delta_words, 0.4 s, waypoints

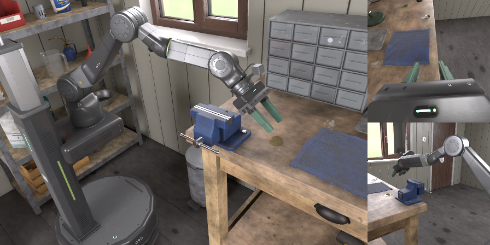R 212 489 707, 58 66 -48, -64 1 -77, 50. Camera 1506, -5 55 84, 100 10 0

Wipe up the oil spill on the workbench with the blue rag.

R right 65 down 57 away 4 tipaway 0 open 8
